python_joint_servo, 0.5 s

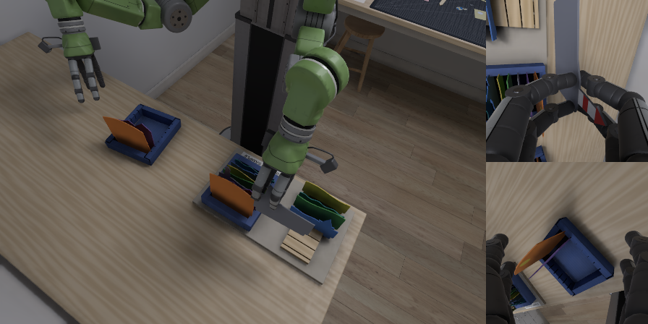R joints 24 -24 71 74 153 142 -117, 487 -256 979, 31 35 -89, -56 -68 -46, 126, tips 19 -74 147, 18 74 147, -18 74 147, -18 -74 147. L joints 21 -10 69 75 126 150 -76, 526 337 1045, 37 2 -93, 93 4 37, 0, tips 19 16 146, 18 3 140, -18 3 141, -18 17 147. Torso joints 728. Base. Camera 811 417 1574, -50 -26 -82, -54 84 6
right.servo_j([0.419, -0.420, 1.248, 1.295, 2.662, 2.481, -2.047])
right.gripper.move(0.126)
right.move_thumb(0.019, -0.074, 0.147)
right.move_index(0.018, 0.074, 0.147)
right.move_middle(-0.018, 0.074, 0.147)
right.move_ring(-0.018, -0.074, 0.147)
left.servo_j([0.366, -0.176, 1.205, 1.314, 2.191, 2.615, -1.332])
left.gripper.move(0.000)
left.move_thumb(0.019, 0.016, 0.146)
left.move_index(0.018, 0.003, 0.140)
left.move_middle(-0.018, 0.003, 0.141)
left.move_ring(-0.018, 0.017, 0.147)
torso.move(0.728)
base.move(0.000, 0.000, 0.000)

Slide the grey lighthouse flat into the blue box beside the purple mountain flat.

right.servo_j([0.421, -0.422, 1.249, 1.296, 2.663, 2.482, -2.049])
right.move_ring(-0.018, -0.075, 0.147)
left.servo_j([0.046, -0.096, 1.278, 1.220, 1.974, 2.707, -1.127])
left.gripper.move(0.001)
left.move_thumb(0.019, 0.013, 0.145)
left.move_index(0.018, 0.006, 0.139)
left.move_middle(-0.018, 0.005, 0.139)
left.move_ring(-0.018, 0.014, 0.146)
